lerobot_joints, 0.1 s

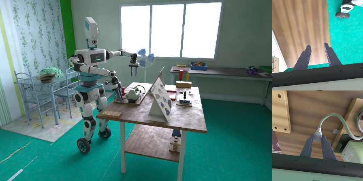R joints 87 34 -101 71 -94 61 -160, 634 -209 83, 28 10 -96, -33 94 0, 26. L joints 84 95 -86 118 -90 89 -49, 325 451 147, -1 0 -100, -95 -31 1, 46. Torso joints 389. Base. Camera 1569 -1360 679, -53 79 -32, 83 56 0
{"right_j1.pos": 86.9, "right_j2.pos": 33.7, "right_j3.pos": -100.8, "right_j4.pos": 71.2, "right_j5.pos": -94.3, "right_j6.pos": 61.1, "right_j7.pos": -159.7, "right_grip.pos": 20, "left_j1.pos": 83.6, "left_j2.pos": 94.6, "left_j3.pos": -85.6, "left_j4.pos": 118.2, "left_j5.pos": -90.3, "left_j6.pos": 88.6, "left_j7.pos": -48.5, "left_grip.pos": 36, "t1.pos": 389.4, "forward.pos": 0.0, "left.pos": 0.0, "turn_left.pos": 0.0}

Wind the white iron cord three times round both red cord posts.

{"right_j1.pos": 86.5, "right_j2.pos": 32.4, "right_j3.pos": -100.3, "right_j4.pos": 71.6, "right_j5.pos": -93.6, "right_j6.pos": 61.0, "right_j7.pos": -164.3, "right_grip.pos": 0, "left_j1.pos": 83.6, "left_j2.pos": 94.7, "left_j3.pos": -85.6, "left_j4.pos": 118.1, "left_j5.pos": -90.3, "left_j6.pos": 88.6, "left_j7.pos": -48.6, "left_grip.pos": 36, "t1.pos": 389.4, "forward.pos": 0.0, "left.pos": -0.1, "turn_left.pos": 0.0}
